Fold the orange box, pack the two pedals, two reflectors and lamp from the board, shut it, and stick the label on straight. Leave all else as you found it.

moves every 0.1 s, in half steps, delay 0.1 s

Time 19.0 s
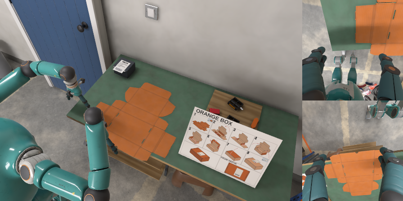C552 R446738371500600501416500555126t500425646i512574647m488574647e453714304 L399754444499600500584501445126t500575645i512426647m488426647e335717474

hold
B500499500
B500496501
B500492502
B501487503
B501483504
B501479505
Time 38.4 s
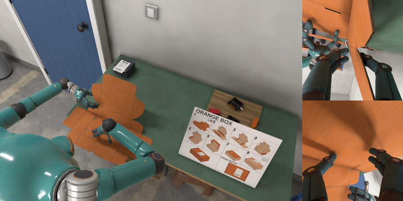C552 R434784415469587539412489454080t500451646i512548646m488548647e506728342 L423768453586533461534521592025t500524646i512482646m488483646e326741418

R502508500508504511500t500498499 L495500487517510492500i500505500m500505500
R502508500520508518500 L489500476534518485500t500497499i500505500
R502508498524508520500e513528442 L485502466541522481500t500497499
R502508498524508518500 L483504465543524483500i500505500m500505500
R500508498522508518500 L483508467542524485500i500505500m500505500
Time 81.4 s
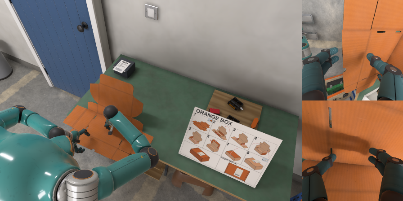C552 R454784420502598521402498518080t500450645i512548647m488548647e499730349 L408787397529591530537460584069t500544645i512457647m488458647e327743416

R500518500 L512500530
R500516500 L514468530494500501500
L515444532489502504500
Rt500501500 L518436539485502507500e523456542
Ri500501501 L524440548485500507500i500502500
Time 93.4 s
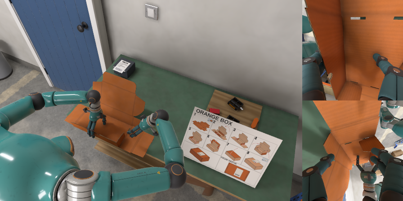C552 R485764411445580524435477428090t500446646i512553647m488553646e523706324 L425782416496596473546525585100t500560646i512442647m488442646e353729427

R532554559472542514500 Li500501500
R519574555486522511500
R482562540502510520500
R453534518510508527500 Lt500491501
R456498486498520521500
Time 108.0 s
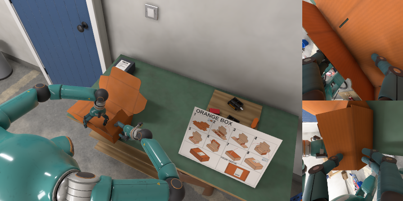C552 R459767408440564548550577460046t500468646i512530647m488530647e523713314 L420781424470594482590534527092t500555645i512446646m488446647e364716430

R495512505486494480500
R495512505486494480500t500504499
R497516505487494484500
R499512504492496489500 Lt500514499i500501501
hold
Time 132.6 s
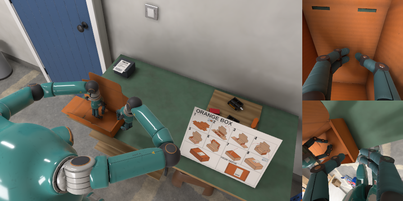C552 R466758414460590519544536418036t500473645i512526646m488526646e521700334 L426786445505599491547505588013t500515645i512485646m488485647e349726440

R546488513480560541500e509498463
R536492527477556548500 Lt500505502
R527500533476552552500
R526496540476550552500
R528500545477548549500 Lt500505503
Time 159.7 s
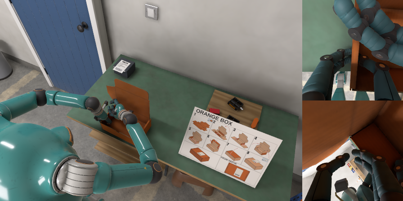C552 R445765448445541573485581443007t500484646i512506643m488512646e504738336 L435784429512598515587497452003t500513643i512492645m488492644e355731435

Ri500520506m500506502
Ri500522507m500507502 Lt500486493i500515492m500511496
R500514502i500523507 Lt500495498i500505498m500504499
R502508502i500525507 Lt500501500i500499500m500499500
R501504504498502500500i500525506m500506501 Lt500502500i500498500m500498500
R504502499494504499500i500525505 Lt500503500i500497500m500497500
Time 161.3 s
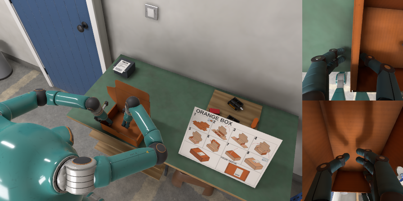C552 R472782425487599502453496412014t500484646i512516647m488515647e507721354 L435784429512598514587497451035t500527645i512475646m488475646e356731435

R509526496493502497500 L511490504478502513500
R506524499 L509486504478502511500
R503520495 L503458504482502500500
R503520493t500497501 L498430502485500487500
R503520493496500501500 L496414509485500475500
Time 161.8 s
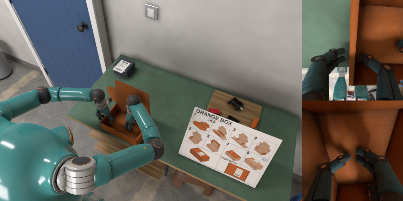C552 R474785425489599499451494413012t500486644i512516647m488515647e506721355 L436777430507600496586492450036t500527645i512474646m488474646e358726438

Rt500496502 L491418516479494468500
Rt500496502 L478442531474470475500e434514507
Rt500495503i500499500 L464466542467446486500
L456480546464434493500
Rt500494503 L457480548462432495500
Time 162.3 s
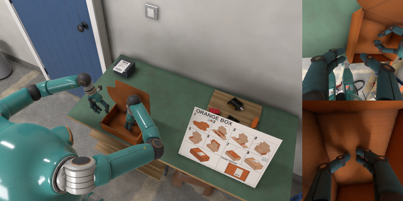C552 R474785425489599499452493413012t500486644i512516647m488515647e506721355 L431761436530593480592466480036t500527645i512474646m488474646e341728439

L461482547460434496500
Rt500493503 L471484547458436496500
Rt500492504i500498500 L489490545452440495500
L507496545445446493500
Rt500491504 L517500545443448491500
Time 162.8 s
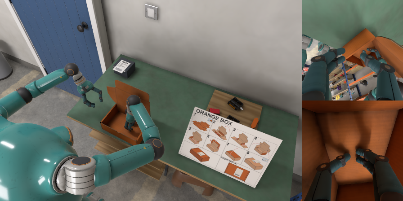C552 R474785425489599499452494413012t500486644i512515647m488515647e506721355 L424756448549581468582469548036t500527645i512474646m488474646e332733437

L521500545443450491500
Rt500490504 L524500550445452493500e524520487
L533502550452456493500
Rt500489504i500501500 L553502530471472496500
L564500501489490498500
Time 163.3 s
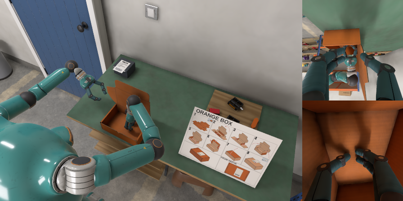C552 R474785425489599499452494413011t500486644i512514647m488515647e506721355 L432756460570558459551499586036t500527645i512474646m488474646e339736435

Rt500488504 L538500474
L498500460
Rt500487505 L482500451
Rt500487505 L489498447
Rt500486505 L505498446
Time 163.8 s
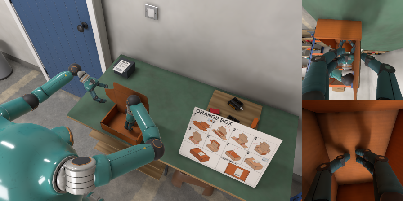C552 R474785424489599499452494413012t500486645i512515647m488515647e506721355 L436755452571558460549500587038t500529646i512474646m488474646e336741431

L518498447t500497500
L531498451t500497500
Rt500485505 L540498457t500497500
L550498465t500496499
L552500475e542504494
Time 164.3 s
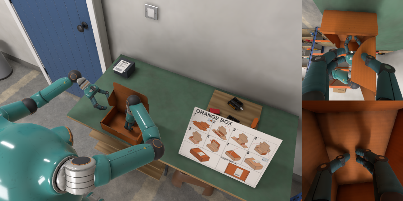C552 R474785424489599499452494413013t500485645i512515647m488515647e506721355 L441755439571557460549500587036t500528646i512474646m488474646e339744429

Rt500485504 L536502489
L511502502
L477502519t500501501
L451502532t500502501
Rt500486504 L441502543t500503501
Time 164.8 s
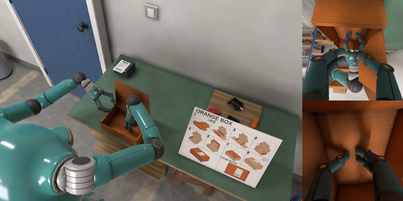C552 R474785424489599499452494413013t500485645i512515647m488515647e506721355 L443755439571557459550500587033t500524645i512474646m488474646e339744429

L442502546t500503501
L447502552
L455502552t500501500
L474502534
hold
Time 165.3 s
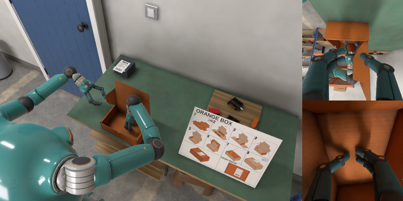C552 R474785424489599499452494413013t500485645i512515647m488515647e506721355 L429755451571557459550500587036t500527646i512474646m488474646e331741431

R503520495
L502500502
Rt500487504
hold
L503502504
hold
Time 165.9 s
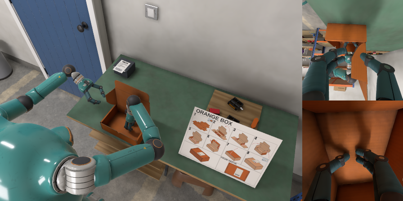C552 R474785424489599499452494413013t500485645i512515647m488515647e506721355 L429755452571557459550500587036t500527646i512474646m488474646e331740431

hold
hold
R497468484505502495500t500478503i500509500m500508500 L456496507500500502500
R490416471512504489500t500466502i500517500m500517500 L413490512503498504500e435500491
R481378467514504487500t500473498i500524500m500524500 L394484501506498507500e417496484
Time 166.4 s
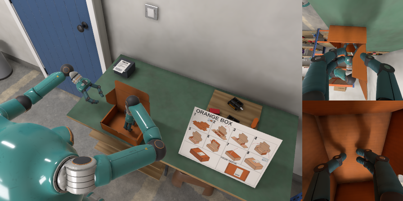C552 R473777422493600504450500413039t500465648i512522647m488522647e510718352 L420754453570559460549500587036t500527646i512474646m488474646e324741431

R480374461511506485500t500482498i500527500m500527500 L394486481507498513500e415490483
R492378459508508488500t500493499i500520500 L394488473508498517500e412486479
R506378460506508491500t500499499 L396488472508498517500
R519380461505508493500e525422483 L398488472508500517500
R530380465503510493500e527406474 L398486470508500517500
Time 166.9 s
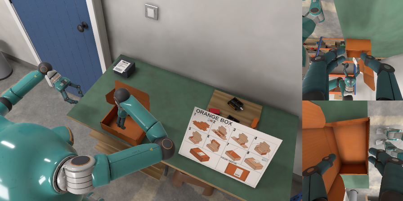C552 R473744411504599513446513417081t500450646i512548647m488548647e517701347 L392750447562571467547500588036t500527646i512474646m488474646e300736425

R548386474503510495500m500501500e522410467 L398486468508498517500
R567398486501510496500e518412458 L398486468508498517500
R591422504500512498500e512430461 L398488470508500517500
R608440521500512500500 L398486470508500517500
R617460531500510500500 L400490469506498519500
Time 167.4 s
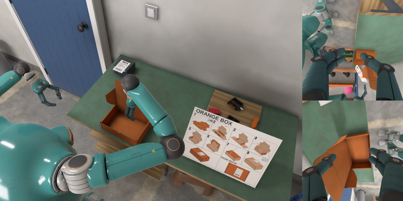C552 R493719410508599514438516423081t500450645i512549647m488548647e521681338 L364746439551582474546499589036t500527646i512474646m488474646e278726413

R611464533500510498500 L407488472508498517500
R569480521 L441492481
R524496507 L480498494501500504500
hold
L500502502
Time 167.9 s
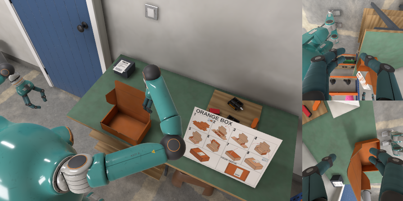C552 R508714414509599513435516426081t500450645i512549647m488548647e521679337 L351745435545587478545500589036t500527646i512474646m488474646e270721405

R500502500
hold
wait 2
L500500498
hold
hold
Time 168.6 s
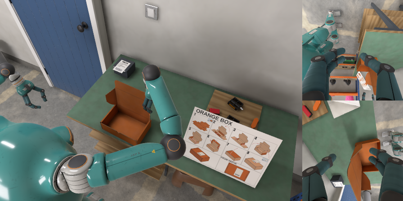C552 R508715414510599513435516426081t500450645i512549647m488548647e521679337 L351745435545587478545500589036t500527646i512474646m488474646e270721405

hold
L500502500
Re499480494
Re498462488 Le504508501
Re497454486
Re496458489
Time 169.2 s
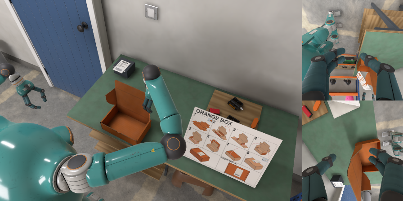C552 R508715414510599513435516426081t500450645i512549647m488548647e521673336 L351745435545587478545500589036t500527646i512474646m488474646e270722405

Re494458491
Re494462491
Re493462493
Re491460494
Re491464494
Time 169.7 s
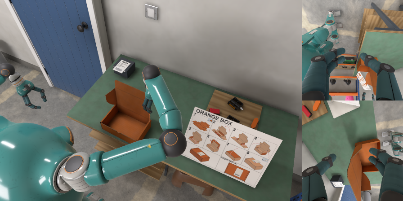C552 R508715414510599513434516426081t500450645i512549647m488548647e519662334 L351745435545587478545500589036t500527646i512474646m488474646e270722405

Re489466498
Re487460497
Re487462497
Re487466497
Re487468497
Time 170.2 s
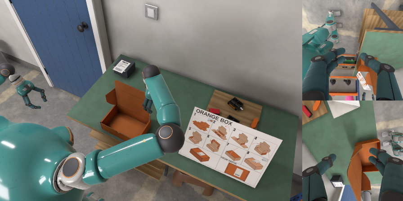C552 R508715414510599513434516426081t500450645i512549647m488548647e516653333 L351745435545587478545500589036t500527646i512474646m488474646e270722405

hold
hold
hold
hold
hold
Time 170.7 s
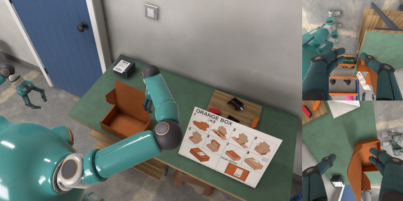C552 R508715414510599514435517426081t500450645i512549647m488548647e514650333 L351745435545587478545500589036t500527646i512474646m488474646e270722405

hold
B500498502
B499495504
B499493506
B498491507
B498488509
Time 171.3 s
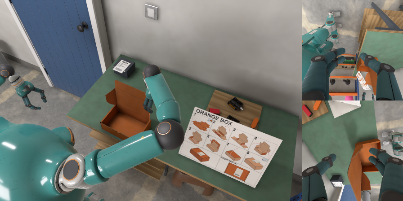C552 R509715414509599514436516425081t500450645i512549647m488548647e517650333 L351745433545587478544500590036t500527646i512474646m488474646e271722402

B497486511
B497484513
B497481514
B496479516
B496477518
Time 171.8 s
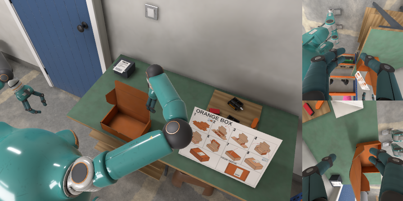C552 R513715415509599514440516422081t500450645i512549647m488548647e524650334 L354745425546587481539500592036t500527646i512474646m488474646e276722390

B496475520
B495474521
B495472522
B495470523
R502500500 B494468525
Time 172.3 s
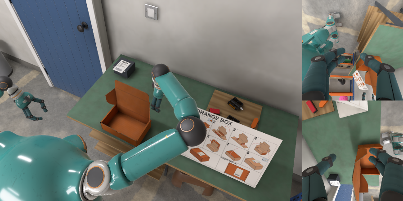C552 R518715416508599515446516417081t500450645i512549647m488548647e536650337 L359745414548587484531500595036t500527646i512474646m488474646e283722373

B494467526
B494465527
B494464528
B494463529
B494462530
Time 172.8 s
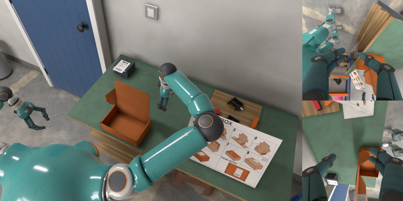C552 R524715419506599515455516412081t500450645i512549647m488548647e550650341 L367745400549587489522500598036t500527646i512474646m488474646e296722351

B493461531
B493461531
B493460532
B494460532
B493459532
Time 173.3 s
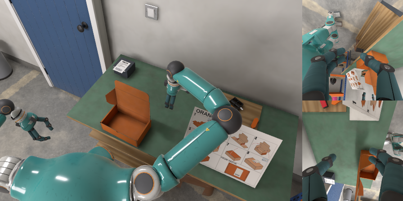C552 R531715422504599516465516408081t500450645i512549647m488548647e566650349 L377745385550587495510500600036t500527646i512474646m488474646e312722328

B493459532
B493459532
B493459532
B493459532
B494460532
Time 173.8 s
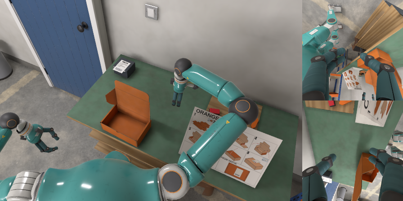C552 R538715426502599516477516404081t500450645i512549647m488548647e582650357 L389745371550587501498500600036t500527646i512474646m488474646e332722307

B494460531
B493461530
B493462530
B494463529
B494464528
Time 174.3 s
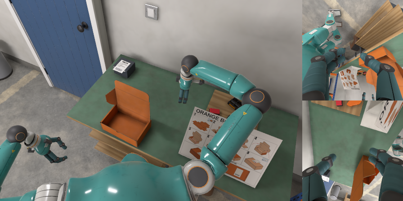C552 R544714431500599517488516402081t500450645i512549647m488548647e595650368 L403745359550587507486500599036t500527646i512474646m488474646e353722289

B494466527
B494467526
B495468525
B495470524
B495471523
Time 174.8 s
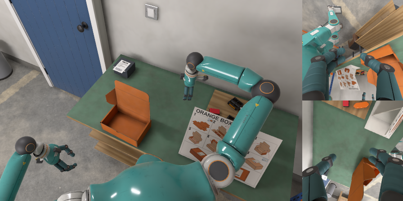C552 R549715436499599516497516401081t500450645i512549647m488548647e606650378 L415745351549587512477500597036t500527646i512474646m488474646e372722276

B495473521
B495475519
B496478518
B496480517
B497482515
